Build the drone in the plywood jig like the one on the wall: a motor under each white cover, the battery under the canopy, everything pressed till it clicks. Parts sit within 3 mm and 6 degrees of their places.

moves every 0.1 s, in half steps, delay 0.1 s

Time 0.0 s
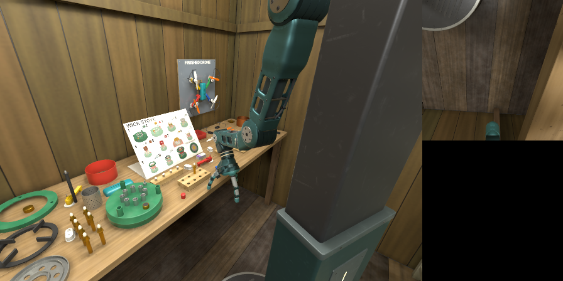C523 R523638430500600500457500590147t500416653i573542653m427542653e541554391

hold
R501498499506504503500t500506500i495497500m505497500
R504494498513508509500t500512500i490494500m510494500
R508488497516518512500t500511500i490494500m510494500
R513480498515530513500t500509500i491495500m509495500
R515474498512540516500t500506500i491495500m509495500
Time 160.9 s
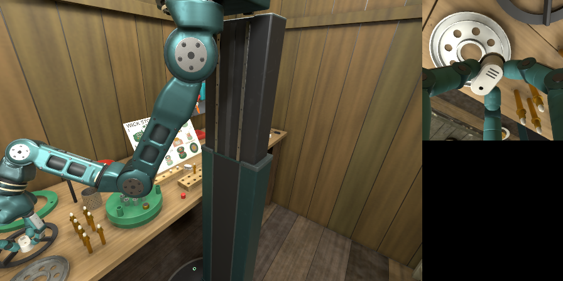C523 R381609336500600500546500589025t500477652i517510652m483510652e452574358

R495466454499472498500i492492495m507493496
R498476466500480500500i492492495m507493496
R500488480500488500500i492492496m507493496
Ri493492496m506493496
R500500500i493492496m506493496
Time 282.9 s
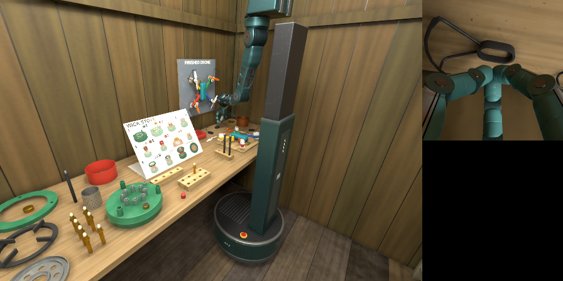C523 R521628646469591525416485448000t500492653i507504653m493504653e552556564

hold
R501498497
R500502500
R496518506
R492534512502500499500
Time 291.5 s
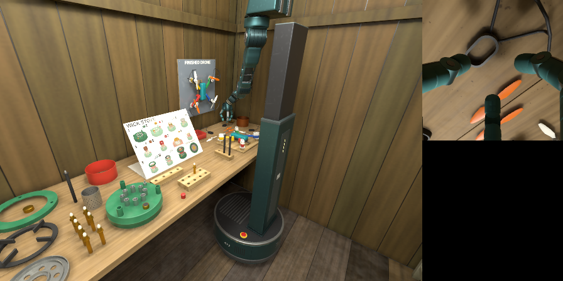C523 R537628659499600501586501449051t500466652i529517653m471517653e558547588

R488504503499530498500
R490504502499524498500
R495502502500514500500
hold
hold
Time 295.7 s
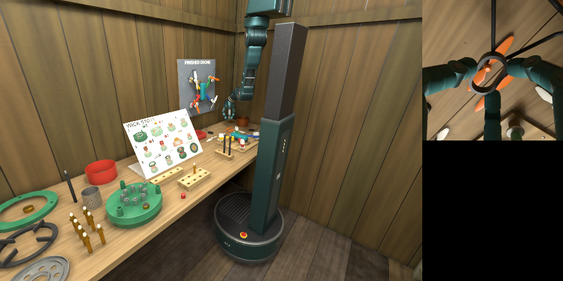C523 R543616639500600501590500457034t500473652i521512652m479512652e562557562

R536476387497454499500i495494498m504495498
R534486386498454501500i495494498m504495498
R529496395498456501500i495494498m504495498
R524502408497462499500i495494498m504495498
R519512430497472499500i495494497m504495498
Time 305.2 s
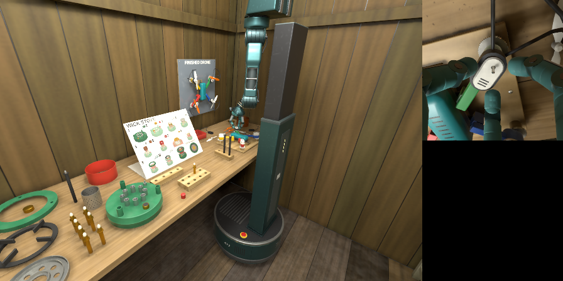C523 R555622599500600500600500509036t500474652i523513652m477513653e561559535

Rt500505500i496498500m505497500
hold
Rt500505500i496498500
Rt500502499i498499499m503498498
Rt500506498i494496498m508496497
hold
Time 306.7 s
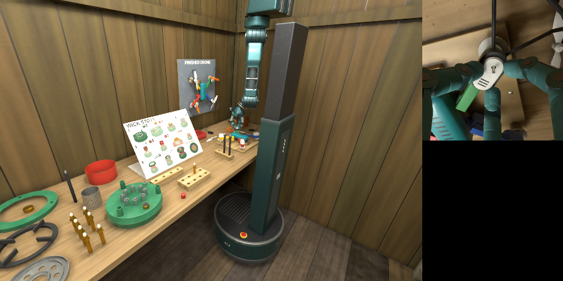C523 R555622599499600501600501510025t500481651i519511652m481511652e561559536

hold
R498536501
hold
hold
R498518501
R498504501t500502501i496498499m505497499
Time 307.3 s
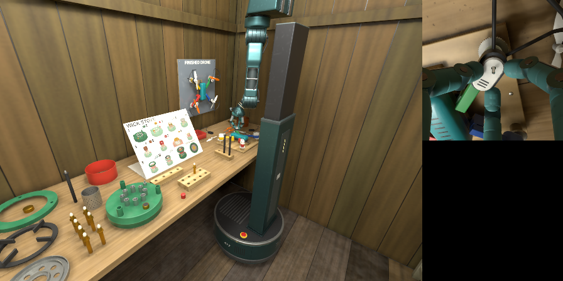C523 R555622599499600501600501510026t500480650i519511652m481511652e561559536

R498500501t500501499i499499499m502499499
R500500500t500500499i501500500m500500499
R500496500t500499499i502501500m499501499
R500488500t500499500i502501500m498501500
R500478500t500498500i503502500m497502500
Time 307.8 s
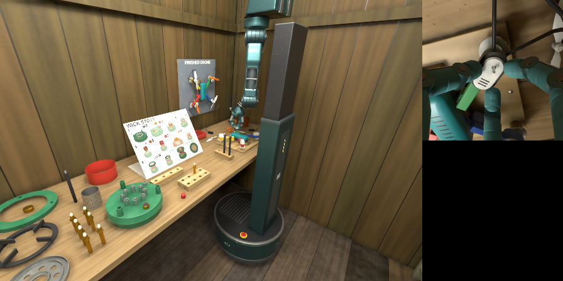C523 R554621599500600500600500509028t500479651i520512652m480511652e561559535

R500476500t500492501i506503500m493504500
R500486500i506503500
Rt500494501
Rt500497501
Rt500498501
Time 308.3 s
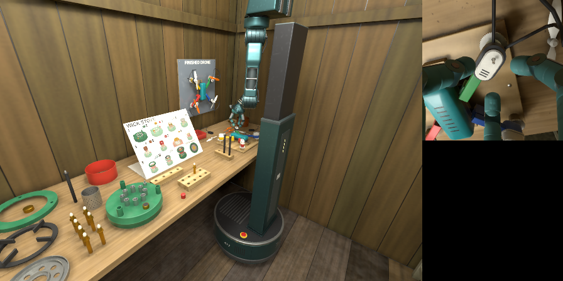C523 R555617599500600500600500509044t500470652i526515652m473516652e561559535

R500498500502500499500t500497500i502501500m498501500
R500486500511498500500t500497500
R502474499521494502500
R504470500529488502500
R508474503533480500500
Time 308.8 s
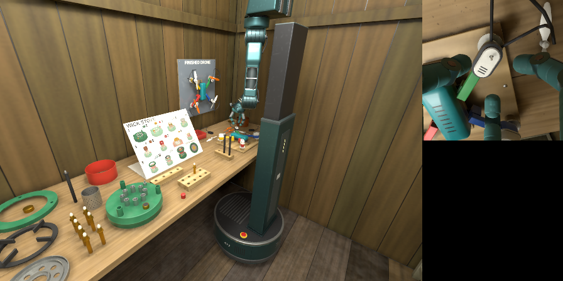C523 R555613599499599514599499514049t500467652i528516652m471517652e559558529

R512478508532468494500
R515482513530458489500
R517492514527452483500
R518498516528452479500
R518500516526452475500
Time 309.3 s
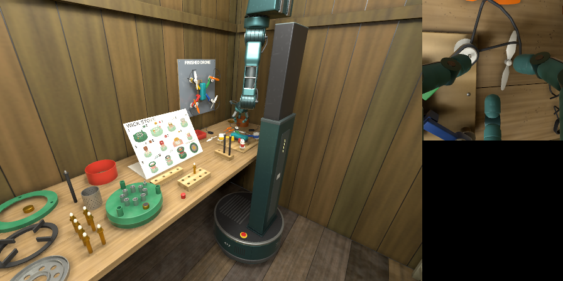C523 R559609603499591541585480548049t500467652i528516652m471517652e557557524

R518500516522452470500
R518500516516452468500
R516502517511452466500
R517502519508452464500
R519500518505452463500
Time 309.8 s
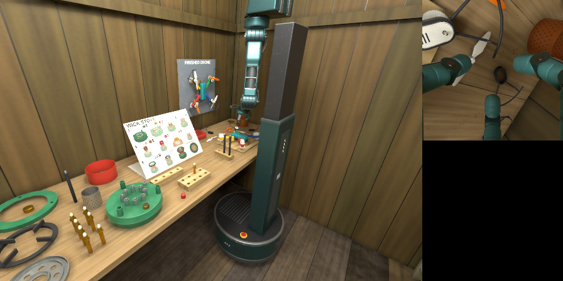C523 R564609608502584554545450574049t500467652i528516652m471517652e559557525

R519500518501452464500
R519500518499454463500
R519500518498454461500
R519500518496452462500
R519500518494452463500
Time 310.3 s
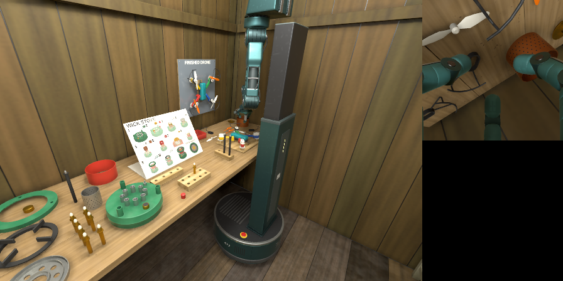C523 R570609613506583556489445583049t500467652i528516652m471517652e562558530

R518500520494454463500
R517500519489454466500
R517498519481452469500
R519498518476452471500
R517500519475452474500
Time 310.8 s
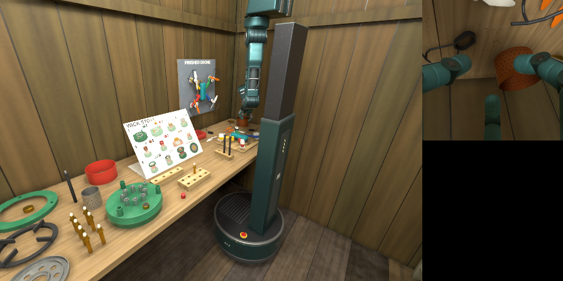C523 R575608618508588547438467571049t500467652i528516652m471517652e562559537

R517500519472452477500
R517500519471452480500
R517500519471450485500
R516500517470448487500
R517498519470448492500
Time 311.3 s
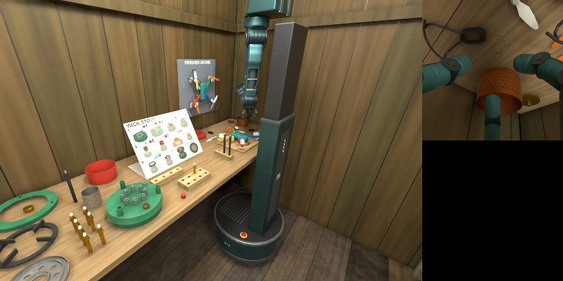C523 R580609622506597525408496538049t500467652i528516652m471517652e562559549

R517500519472448495500
R519504518472446497500
R518510516473446499500
R516516517480444500500
R517522519489442500500
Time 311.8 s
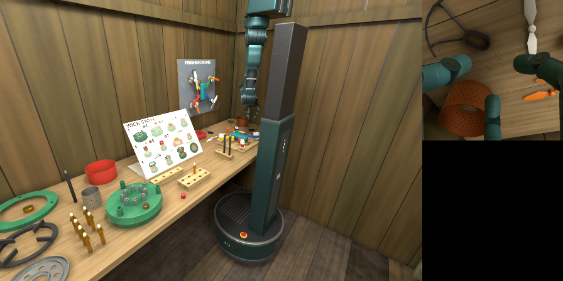C523 R585611627501600502401501488049t500467652i528516652m471517652e563558557

R518532516496442500500
R517540514498442501500
R515548513500448500500
R514554511502458499500
R508554507502472499500
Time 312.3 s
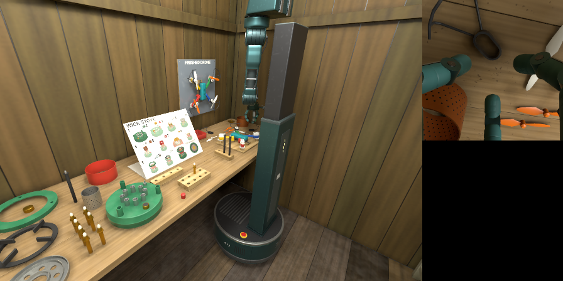C523 R589623631500600499419500441049t500467652i528516652m471517652e564558556

R503548503502484499500
R503526501
R500508500
hold
hold
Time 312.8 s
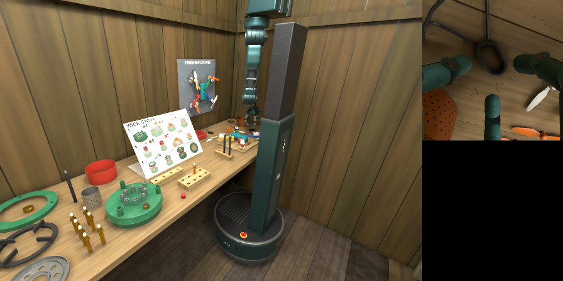C523 R590629631501600500424501436049t500467652i528516652m471517652e564558556

R502520504501498502500
R503542507
R503546507
R501538502
R500522500
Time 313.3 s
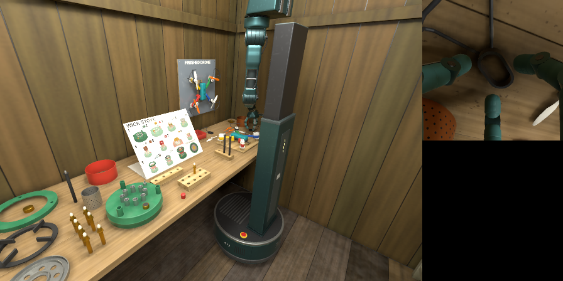C523 R590638633500600500424500435049t500467652i528516652m471517652e565558560

hold
hold
Rt500502500i498499500m502499500
Rt500504500i497498500m504498500
Rt500504500
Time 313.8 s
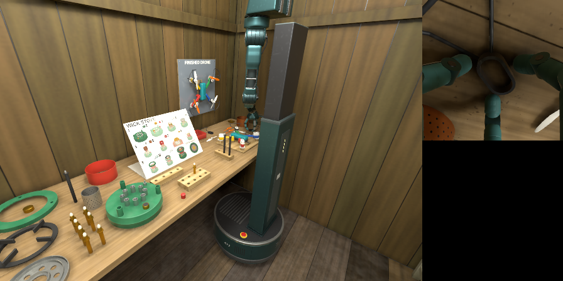C523 R590639632500600500424500435046t500469652i527516652m473516652e565558560

Rt500504500i497498500m504498500
Rt500504500i497498500m504498500
Rt500504500i497498500m504498500
Rt500504500i497498500m504498500
Rt500499500i501500500m501499500
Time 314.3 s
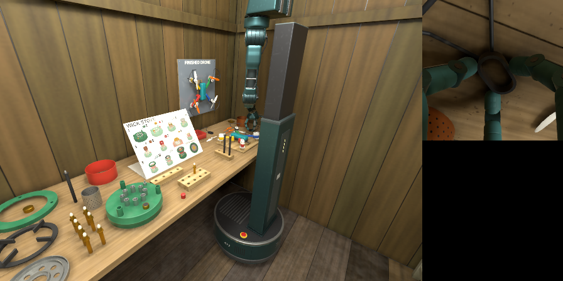C523 R590639632500600500424500435036t500474652i524514652m478513653e565558560

Rt500502499i496498499m504498499
Rt500506498i492495497m507496497
Rm508495497
Rt500506498i491495497
Rm507496497
hold
